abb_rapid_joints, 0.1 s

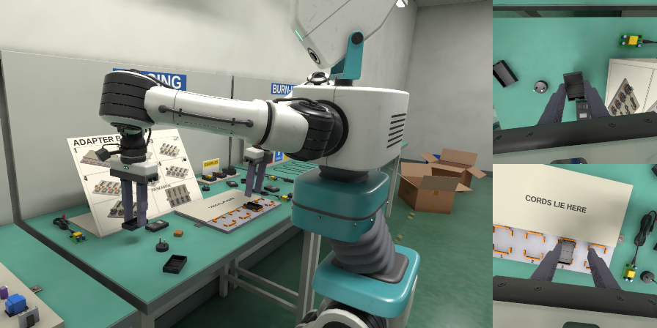R joints 114 32 -124 120 -89 61 80, 402 -129 869, 13 1 -99, 5 -100 0, 56. L joints 104 49 -116 91 -82 75 -43, 501 298 866, 1 0 -100, 99 14 1, 38. Torso joints 333. Base. Camera -201 782 1227, 56 -80 -23, -81 -58 5
T_ROB_R: MoveAbsJ [114.3,32.3,-123.8,120.1,-89.1,61.3,80.3], vmax, fine, tool0;
T_ROB_R: g_MoveTo 56.2;
T_ROB_L: MoveAbsJ [103.7,49.4,-115.5,91.5,-81.5,74.6,-42.8], vmax, fine, tool0;
T_ROB_L: g_MoveTo 38.2;
Set_torso [333.0];
Set_base [0.0,0.0,0.0];

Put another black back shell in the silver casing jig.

T_ROB_R: MoveAbsJ [114.5,38.7,-125.8,113.9,-85.5,61.6,60.0], vmax, fine, tool0;
T_ROB_L: MoveAbsJ [104.7,46.0,-115.5,98.3,-81.8,74.2,-15.8], vmax, fine, tool0;
T_ROB_L: g_MoveTo 34.6;
Set_base [-0.3,-0.1,0.0];
